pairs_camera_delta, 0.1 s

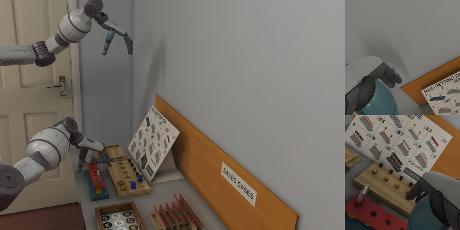R -368 244 1597, -1 94 35, 93 -12 35, 85, tips 22 -14 152, 22 128 153, 8 54 95. L -293 -338 1798, -5 94 34, -89 11 -44, 119, tips 22 14 152, 30 -130 154, 6 -130 154. Base. Camera 888, 5 -94 -34

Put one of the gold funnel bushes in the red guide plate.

R: grip=-2 thumb thumb_x=+0 thumb_y=+4 thumb_z=+1 index index_x=+0 index_y=-1 index_z=+0 middle middle_x=+0 middle_y=+0 middle_z=-2 | base forward=+0 left=+0 turn_left=+0.0
